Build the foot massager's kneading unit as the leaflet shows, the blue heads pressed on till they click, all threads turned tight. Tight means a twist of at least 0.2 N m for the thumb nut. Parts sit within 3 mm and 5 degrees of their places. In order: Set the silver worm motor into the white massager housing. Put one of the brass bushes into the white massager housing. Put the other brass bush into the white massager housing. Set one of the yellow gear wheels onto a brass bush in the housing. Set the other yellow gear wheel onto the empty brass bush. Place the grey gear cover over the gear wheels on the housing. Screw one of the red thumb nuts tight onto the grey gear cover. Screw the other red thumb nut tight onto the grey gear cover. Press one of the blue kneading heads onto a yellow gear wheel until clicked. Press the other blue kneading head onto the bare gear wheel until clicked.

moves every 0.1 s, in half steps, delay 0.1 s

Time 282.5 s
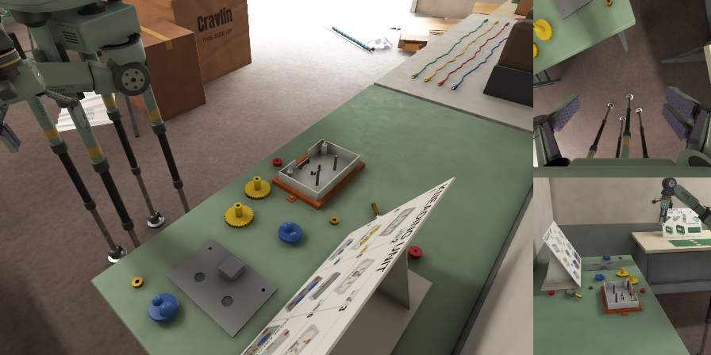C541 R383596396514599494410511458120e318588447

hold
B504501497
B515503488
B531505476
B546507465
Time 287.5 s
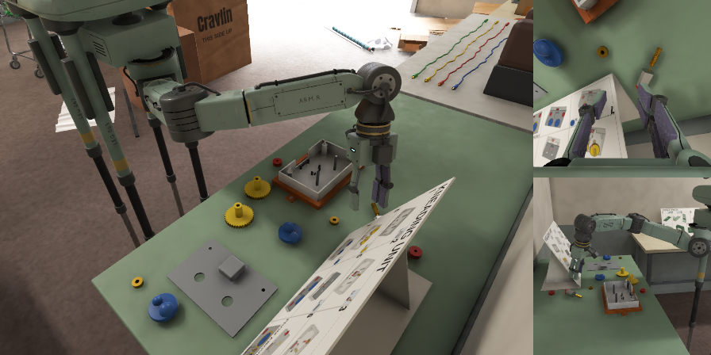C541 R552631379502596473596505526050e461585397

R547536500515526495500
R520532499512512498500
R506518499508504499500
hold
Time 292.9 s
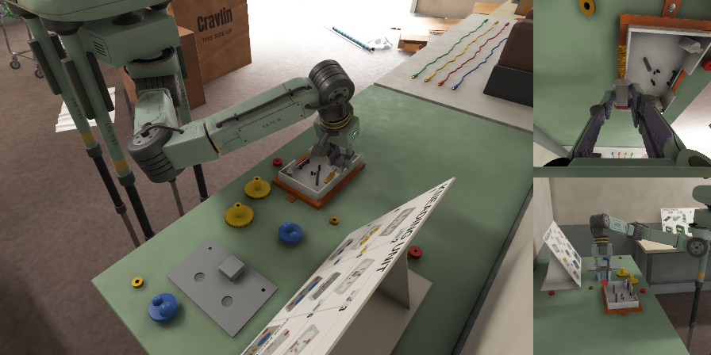C541 R540629414521594528419500558027e441601386

R478494534496432503500
R478496534496430501500e532494511
R478496534494430501500e526472512
R477496532492432501500e519450513
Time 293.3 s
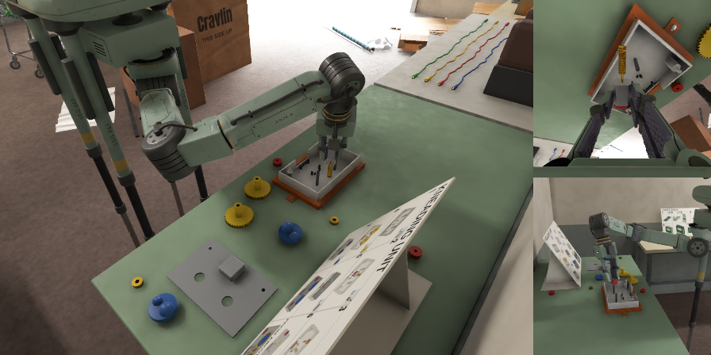C541 R536628420506594532402500519027e448601388

R477496532492432499500e515446514
R477498532494430499500e509446515
R479500532493432497500e515464514
R481502530491434495500e510468512
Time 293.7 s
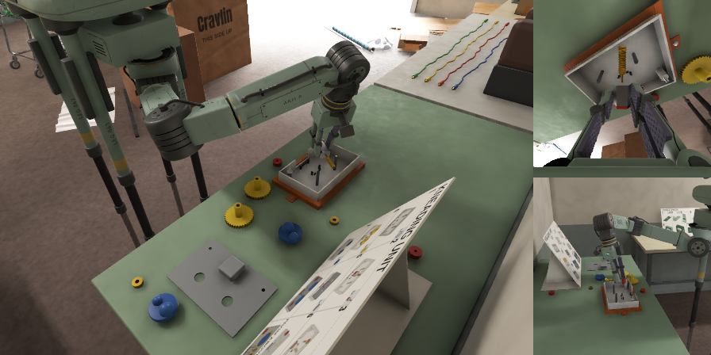C541 R530628428490596525407500464027e451591390

R480508528489438494500e506468511
R484514523491450493500e497480505
R491518516493466493500
R495520507495482493500
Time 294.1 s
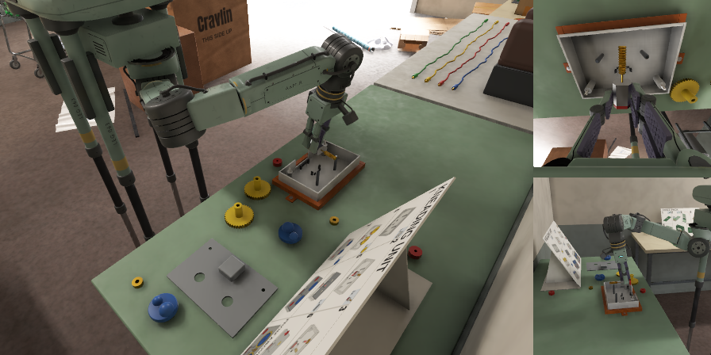C541 R527630434486598513429500430027e452585393

R498512502497494494500
hold
R500498500500500500500
hold
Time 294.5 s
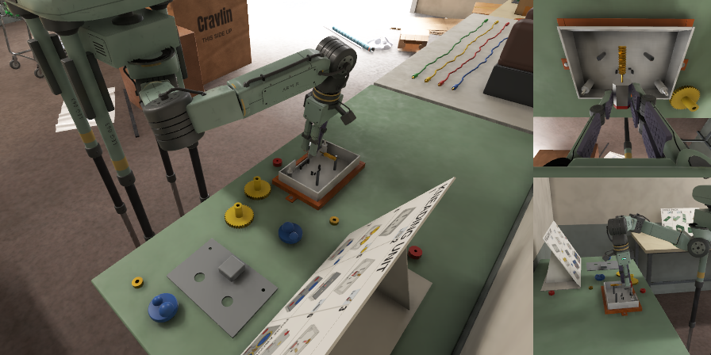C541 R526632434489599511432500426027e451586392

hold
R500500500
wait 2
R496510499
R493522497
R493538497
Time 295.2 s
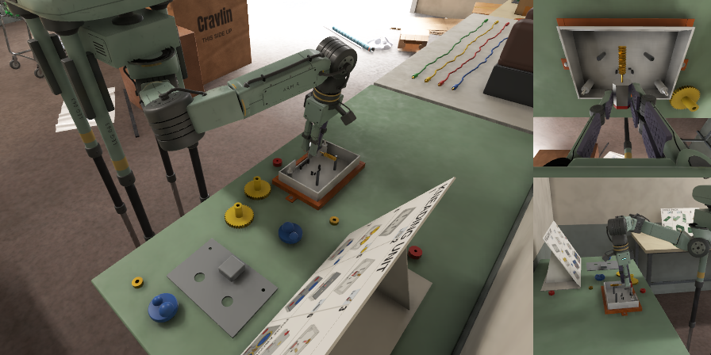C541 R526633434489599511432500426027e451587392

R494544499e493516493
R496538501
R500524500
hold
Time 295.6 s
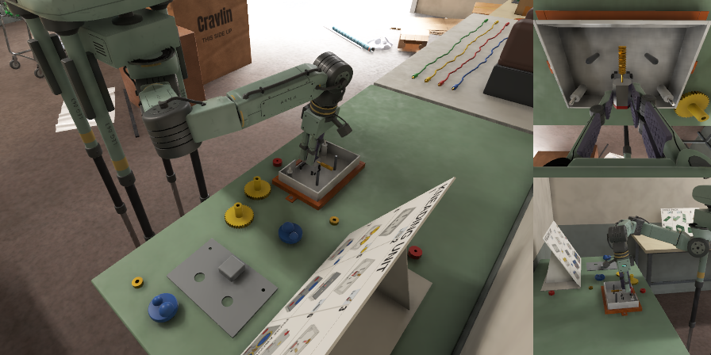C541 R525641434488599511432500426027e450590390

R500502500
hold
hold
hold
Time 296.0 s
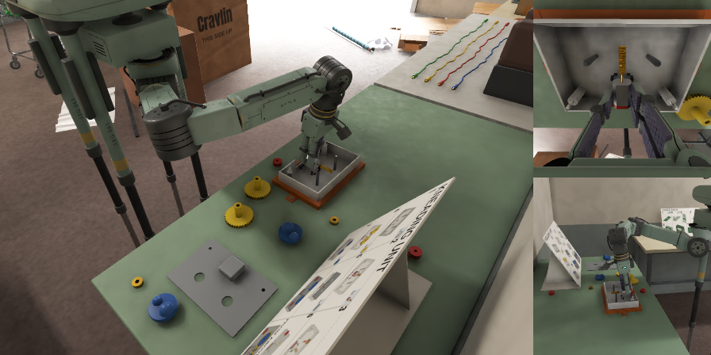C541 R525643434489599511432500426027e450591390

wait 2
R500502502497500496500
R500506502493500493500
R500508500490498490500
R500510500
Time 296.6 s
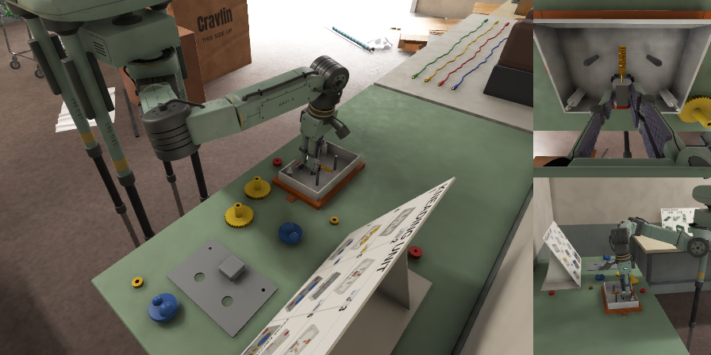C541 R525643434492599508432500426027e449591390

R500508500
hold
R498502500
R498500502
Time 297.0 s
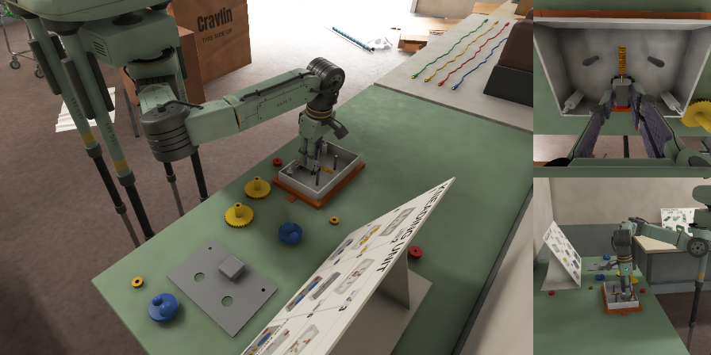C541 R525645434494600506433500426027e448591390

R498500502
R500500500503500504500
R502502498505500507500
R502504498508500511500
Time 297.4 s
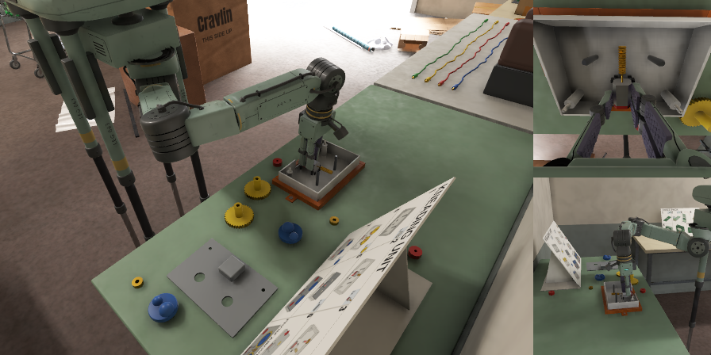C541 R525645434492599507433500426027e449591390

R502506498508500509500
R502508498e504502501
R502510500
R500500500
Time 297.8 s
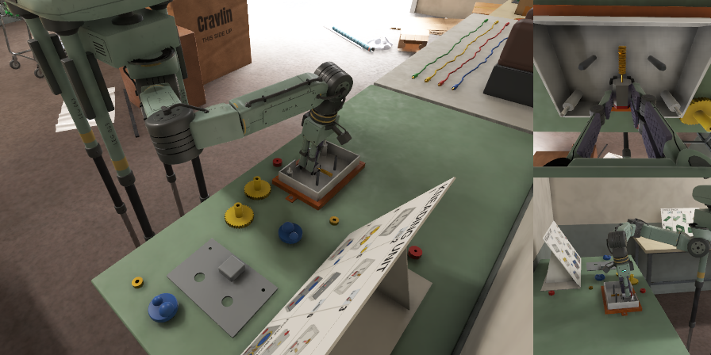C541 R525646434487599511433500426027e451593390

hold
hold
hold
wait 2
R500500500500500500512
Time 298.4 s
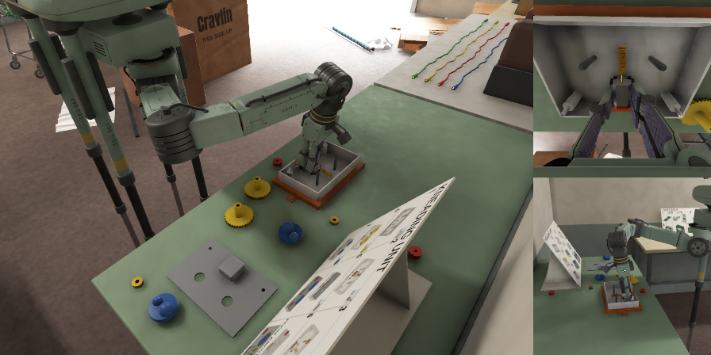C541 R525646434488599511433500426027e451593390

hold
hold
hold
R500500500
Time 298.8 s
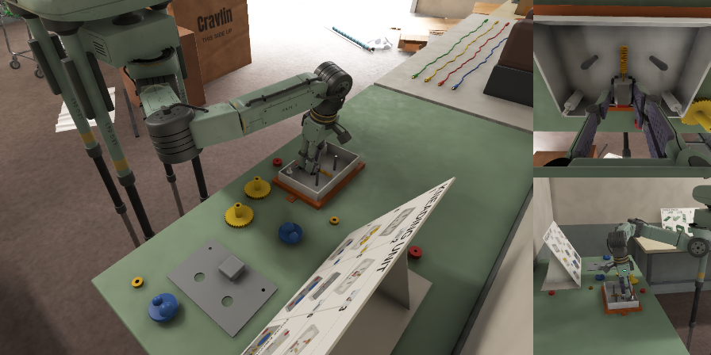C541 R525646434488599511433500426039e451593390

R500488500
R500470502
R500448498502502500500
R501434492504502499500
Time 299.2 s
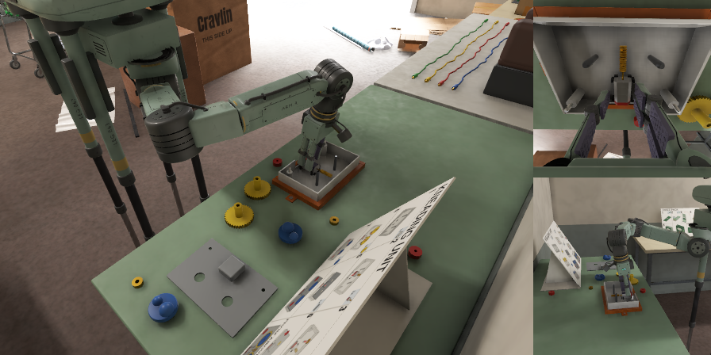C541 R525643434488599511433500426039e451592390

R507440468511504496500
R514460441523508490500e463512484
R517486422523512480500e443528475
R518502418515512471500e437536474
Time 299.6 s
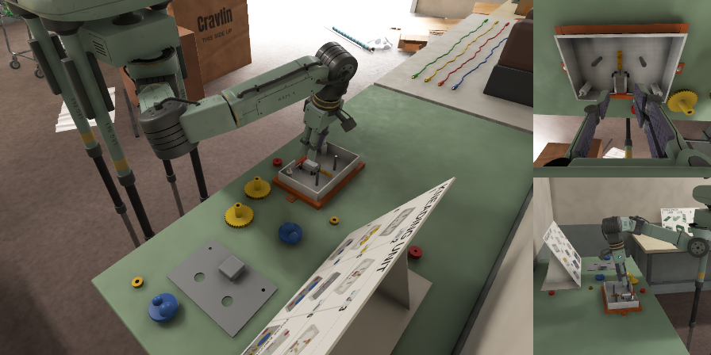C541 R527631428492598520431509428039e447590389

R518510420500512465500e437532478
R518512420488512466500e436524483
R517514420477512474500e452506490
R516516418469512485500e471490497
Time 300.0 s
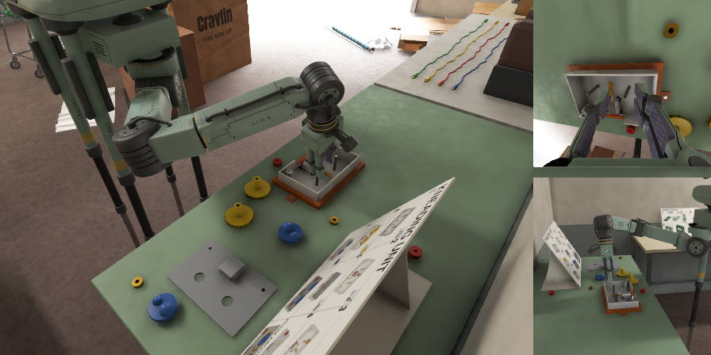C541 R530633411515596522429526435039e434597385

R516520416465512500500e505472505
R514524416468512516500
R512528429480510524500
R510534441493506528500
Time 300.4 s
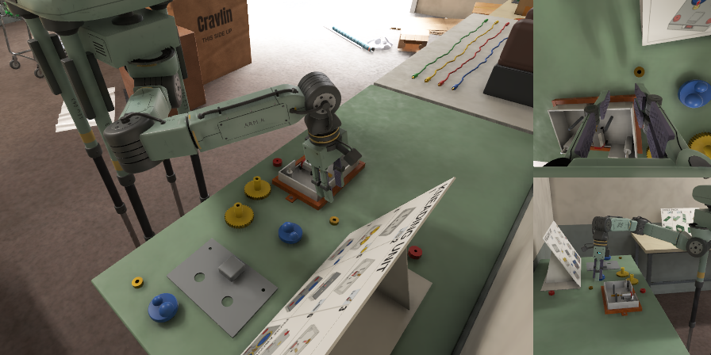C541 R533636396520598503425517436039e434593385

R506534464502504524500
R501530484507502517500
R499520496504502510500
hold
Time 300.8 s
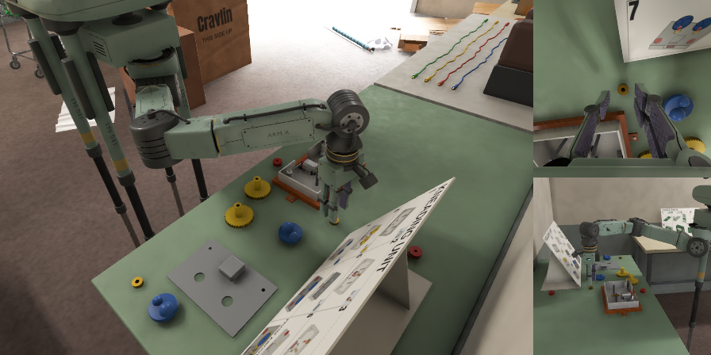C541 R535643385502600499421501439039e444594388

hold
hold
hold
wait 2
R500508500502500500497
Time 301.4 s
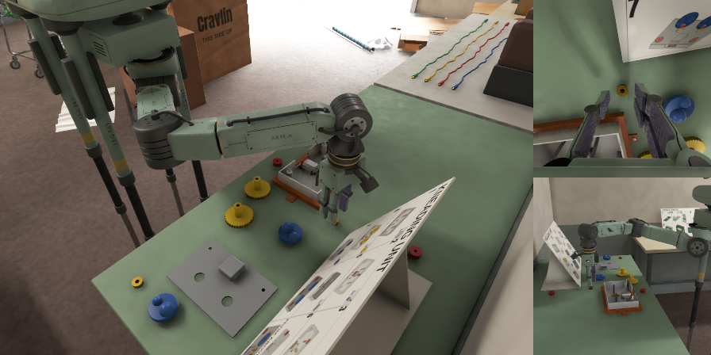C541 R535644385500600500421500439039e445594388

R500518500
R500526500500500500500e500508498
R500528502e498506498
R500522502
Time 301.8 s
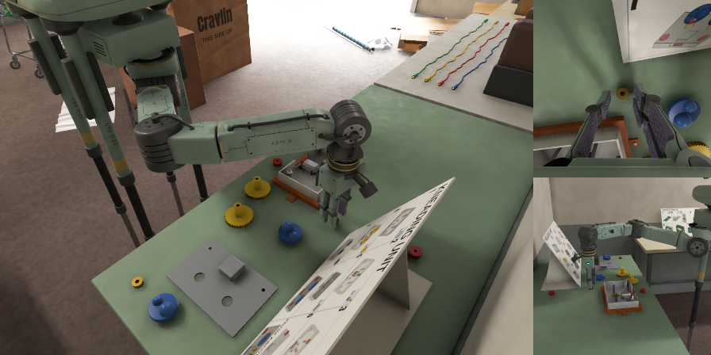C541 R535648385500600500421500439036e445596387

R500516500
hold
hold
hold
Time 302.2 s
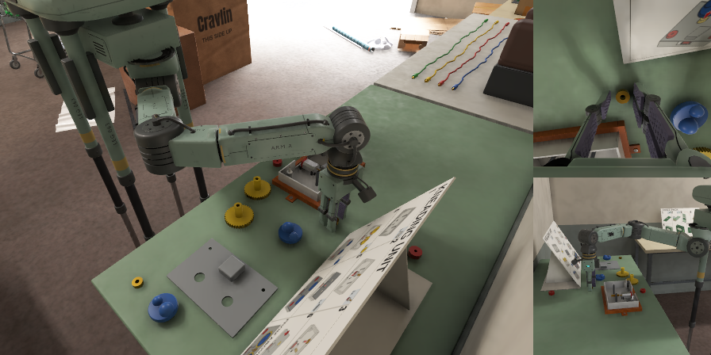C541 R535651385500600500421500439036e444597387

R500500500500500500475
hold
hold
hold
hold
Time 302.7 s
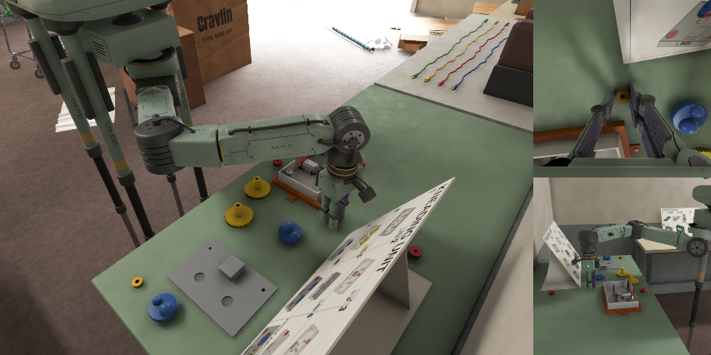C541 R535651385500600500421500439021e444597387

hold
hold
hold
R500492500
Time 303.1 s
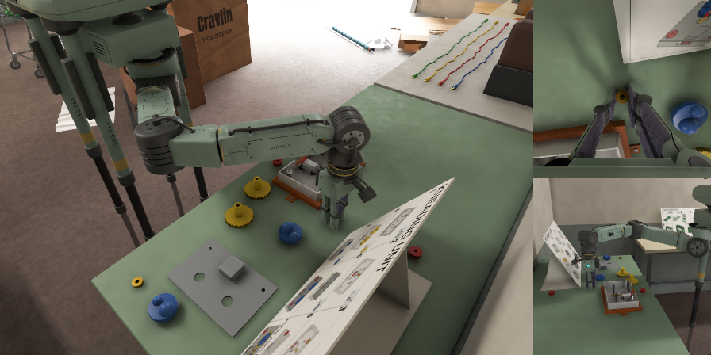C541 R535651385500600500421500439019e444597387

R500476502
R502460512497498494500
R505448528492494489500
R508448545487490482500e473468499
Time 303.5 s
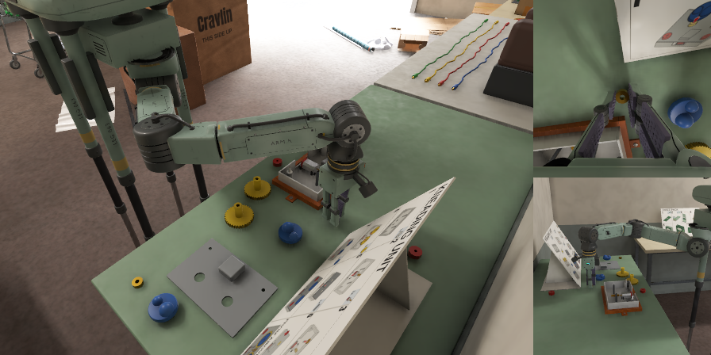C541 R535647386502600499421501439019e444595387

R513460561484486478500e473472499
R515468576486484478500e480478499
R515472589491482483500e496486503
R517472597496480490500e516484507
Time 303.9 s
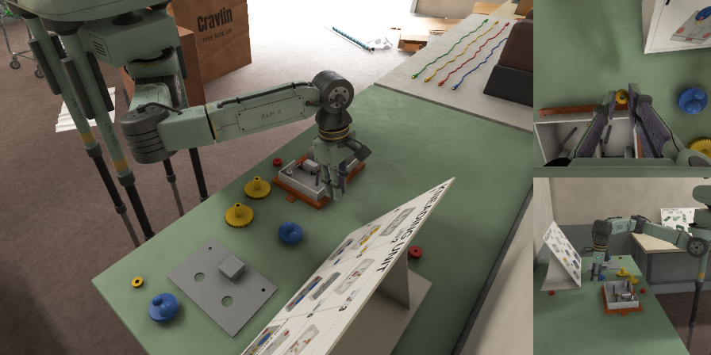C541 R537638398516598490427505432019e439590387

R516476603500480498500e535484514
R516480603503480508500e554484521
R513486597507480519500e568488527
R513494585510482525500e572492530
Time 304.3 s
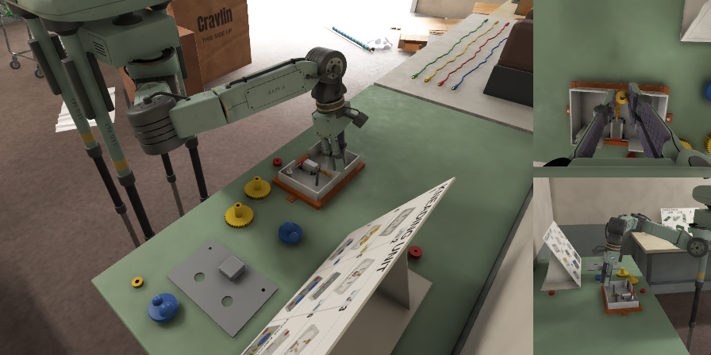C541 R540633418520598491437505422019e445586390

R509508561510488525500
R505518538508492521500
R501522518507496515500
R499518506503498508500
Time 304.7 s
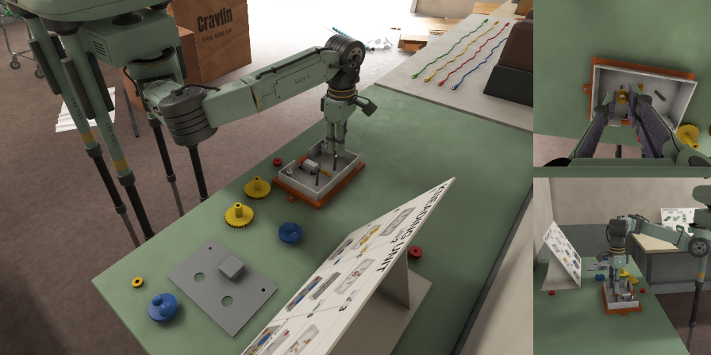C541 R542634432504600498445501416019e459586395

hold
hold
hold
hold
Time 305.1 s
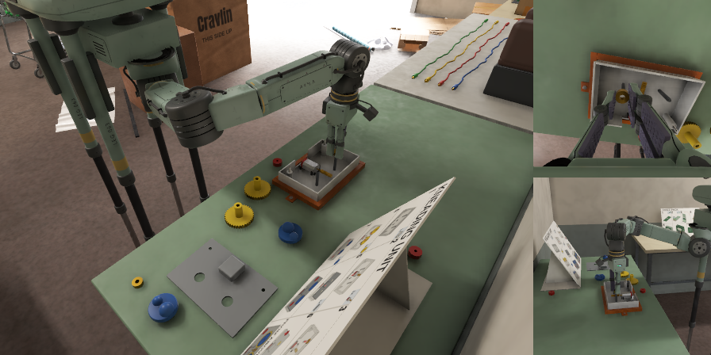C541 R542636433501600500446500416019e460588396

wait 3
R500502500
R500504498
R500508498
R500510498
R498512500
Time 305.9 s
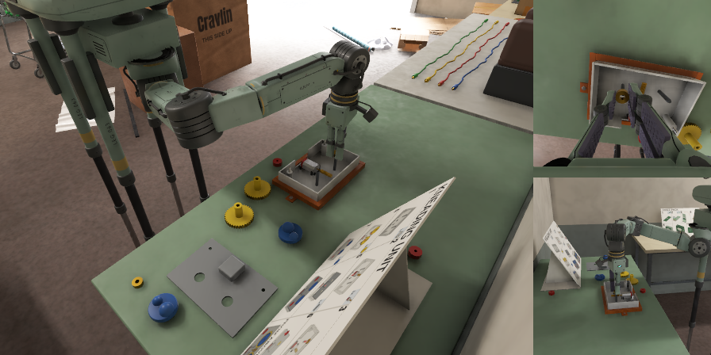C541 R542637433501600500446500416019e460588396

R498512500
R500512500
R502512500
R500512500
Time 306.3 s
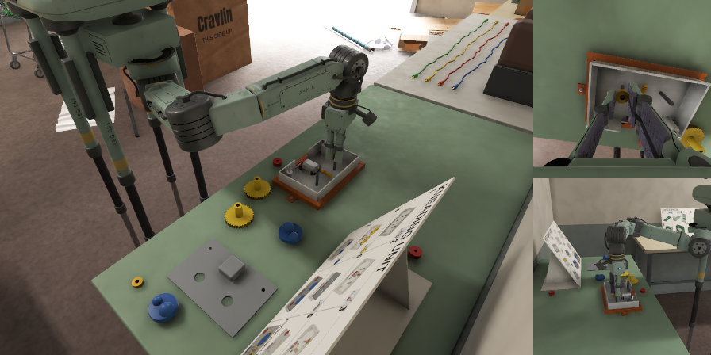C541 R542639432501600500446500416019e460589395

R500510500
R500510500
R500512500e500500500
R500514500
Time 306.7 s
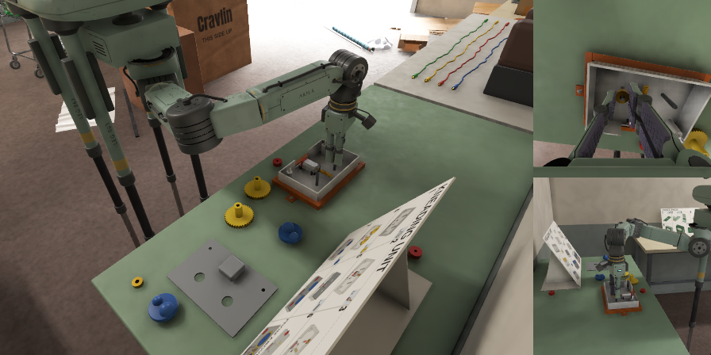C541 R542642433501600500446500416019e460591395

R500512500
R500510500
R500512500
R500512500
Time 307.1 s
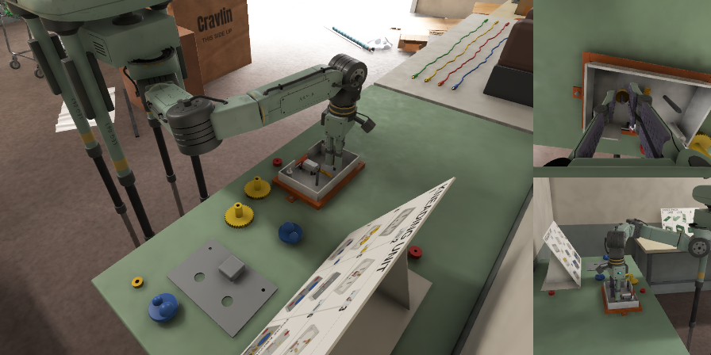C541 R542644432501600500446500416019e460591395

R500512500
R500512500
R500512500
R500512500
